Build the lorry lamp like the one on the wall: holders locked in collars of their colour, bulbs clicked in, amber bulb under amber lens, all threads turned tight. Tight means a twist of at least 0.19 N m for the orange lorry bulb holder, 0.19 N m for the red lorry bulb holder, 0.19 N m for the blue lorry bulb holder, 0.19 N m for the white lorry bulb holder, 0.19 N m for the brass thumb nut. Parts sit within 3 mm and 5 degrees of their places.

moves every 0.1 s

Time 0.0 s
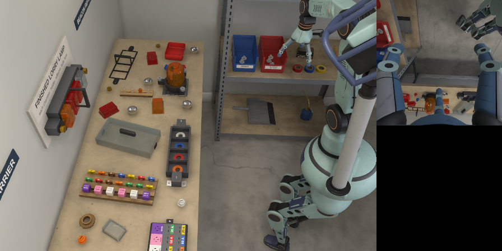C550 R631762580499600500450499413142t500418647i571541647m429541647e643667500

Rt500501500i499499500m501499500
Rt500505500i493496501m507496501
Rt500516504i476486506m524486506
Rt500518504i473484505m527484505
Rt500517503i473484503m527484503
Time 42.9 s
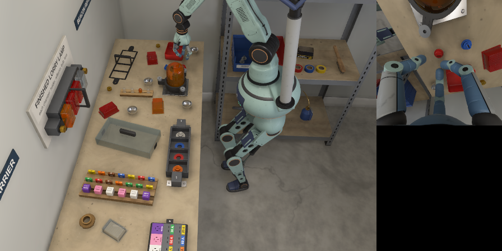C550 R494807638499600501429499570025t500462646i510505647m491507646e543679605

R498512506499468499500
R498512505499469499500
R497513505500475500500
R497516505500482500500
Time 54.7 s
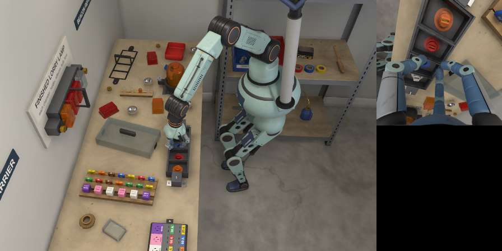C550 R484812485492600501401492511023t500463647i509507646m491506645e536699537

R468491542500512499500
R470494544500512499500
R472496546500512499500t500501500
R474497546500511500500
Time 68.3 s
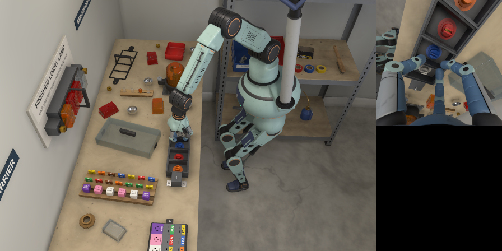C550 R489814496492600501400492506024t500462647i510506646m491506646e538693542

hold
R500500499
hold
hold
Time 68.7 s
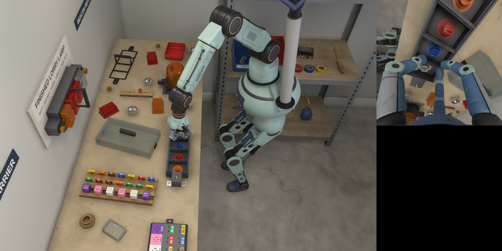C550 R489813496492600501400492506024t500462647i510506646m491506646e538692543

Rt500511501i500501502m499500502
Rt500531502i498501503m499500504
Rt500550495i502505507m490504508
Rt500556484i507508508m492503507
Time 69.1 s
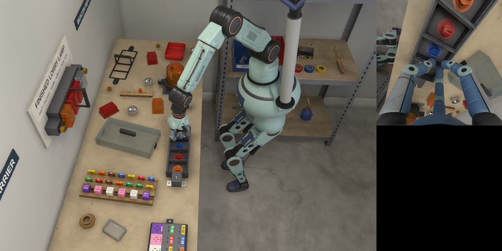C550 R489813496492600501400492506008t500492649i511508650m487508652e538692543

Ri502504505m500499503
Rm504497500
Rt500507494i496498499m503498500
Rt500498501i495497496m502499497
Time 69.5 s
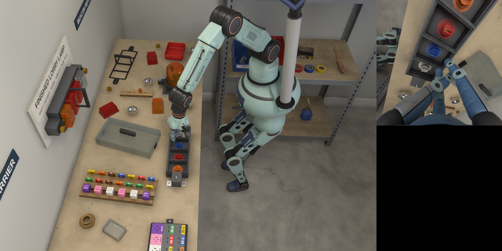C550 R489813496492600501400492506028t500531633i513513655m485508655e538692543

Rt500486509i496495485m504498486
Rt500476513i501497468m501500467
Rt500476511i505499460m497502460
Rt500479509i507503472m493505472
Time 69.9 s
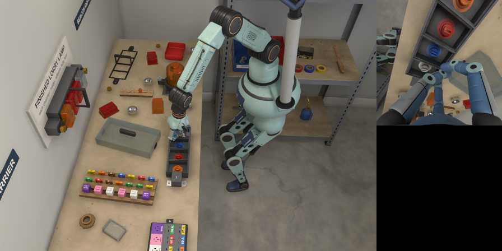C550 R489813496492600501400492506015t500518638i513505628m487504627e538692543

Rt500483508i502504484m498505484
Rt500493502i503503493m497503493
Ri503502496
R500499499500499500500i502501497
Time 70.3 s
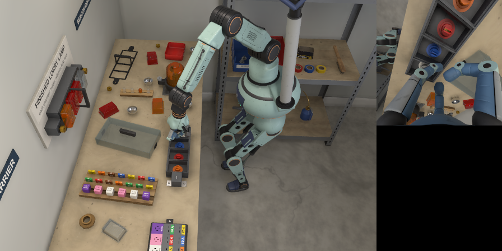C550 R489813496492600501400492506008t500500646i516509610m484509609e538692543

R501494491500497499500
R501490487500496499500
R501494492500497499500
hold
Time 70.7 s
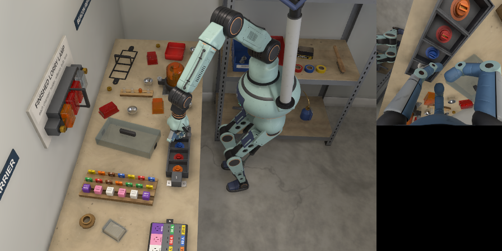C550 R489810492493600501400493501009t500500647i517510608m484509609e539693542

hold
R500499498
R500498493500498499500
R501500475500492498500
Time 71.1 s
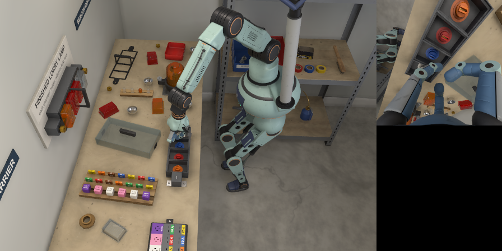C550 R489810491494600501400494500009t500500647i517510608m484509609e539693541

R502504457500487497500
R504510448500485496500
R503516453500485496500
R502520468500491498500
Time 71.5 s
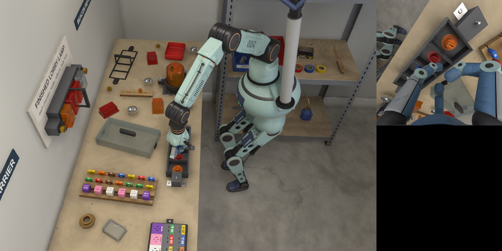C550 R491814471500600500402500479009t500500647i517510608m484509609e537705529

R501520482
R501513493
R501504498499500500500
R500500500
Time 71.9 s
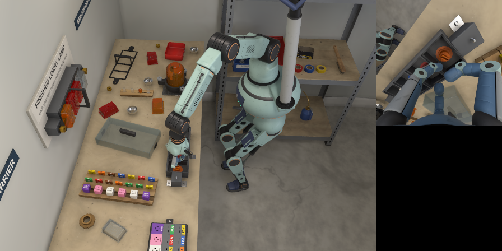C550 R491819466500600500403500476009t500500647i517510608m484509609e536711525

hold
hold
hold
hold
R500507500500492500500
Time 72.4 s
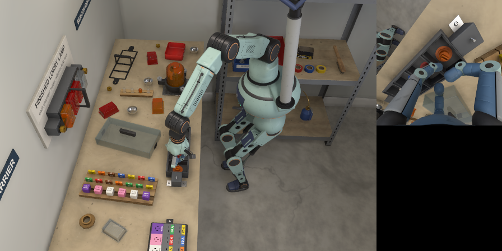C550 R491820466500600500403500475009t500500647i517510608m484509609e536711526

R499513500500486500500
R499516500501489500500
R499514500501494500500
R500508500
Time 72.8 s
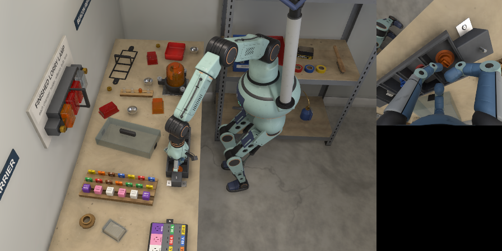C550 R491825466500600501408501462009t500501646i517510608m484509609e534715524

R500502500499499500500
R502502497500498500500
R503502494500497500500
R504502493500497500500
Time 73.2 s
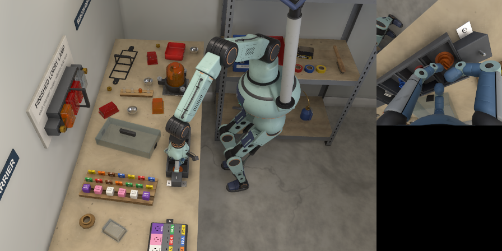C550 R491826466500600500409500459010t500502645i517510608m484509609e535715524

R504502493500497500500t500498502
R503502492500497500500t500498502
R502502491t500498502
R500502491500499500500
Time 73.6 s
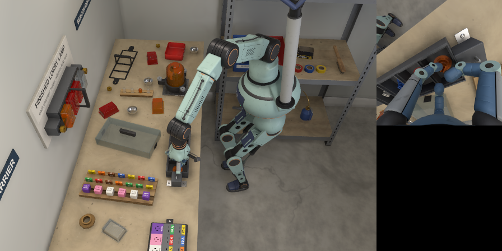C550 R493825463500600501410501456010t500499647i517510608m484509609e535716522

R498503492t500499501
R495503492499503500500
R492503492499508500500t500502499
R490504492499510500500
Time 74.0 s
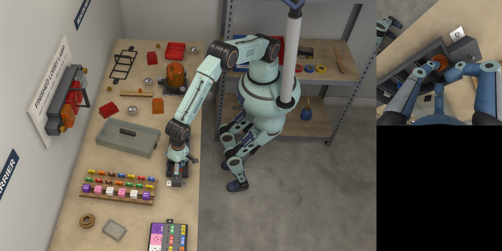C550 R491825462501600501408501462014t500492650i517510608m484509609e535718522

R489504491499510501500
R487505492499509501500t500511496
R486505492499509501500
R486506493499508501500t500518493
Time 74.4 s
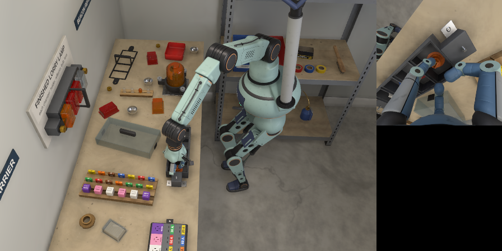C550 R489824461501600501404501472021t500482654i517510608m484509609e534721521

R485507493499507501500t500525490
R484506493499505502500t500529488
R484506494t500535484
R486506495498502503500t500538482
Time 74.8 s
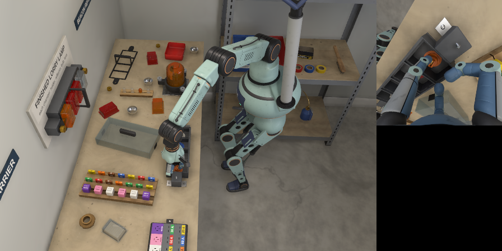C550 R486824460503600502402503478027t500474656i517510608m484509609e532725520

Rt500542480
Rt500545478
Rt500547476
R487506495t500549474
Rt500550471
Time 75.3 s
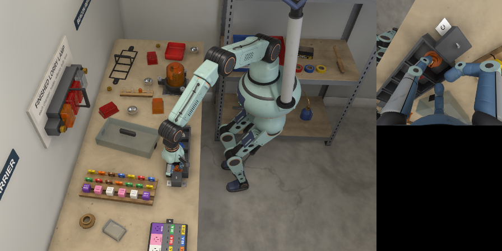C550 R487824460504600502402504479026t500475656i517510608m484509609e532725520

Rt500552469
Rt500552468
hold
R482505495498502505500t500549471
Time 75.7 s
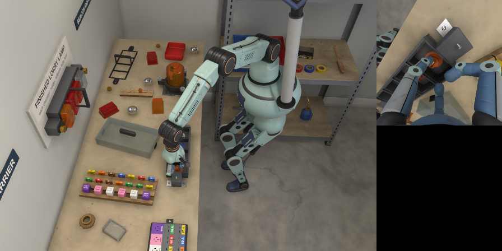C550 R487824460504600502402504479025t500477655i517510608m484509609e532725520

R480505495498503505500t500550468
R480505495t500550470
Rt500552467
Rt500552469
R483505495t500553467
Rt500553469
Rt500553467
Rt500553469
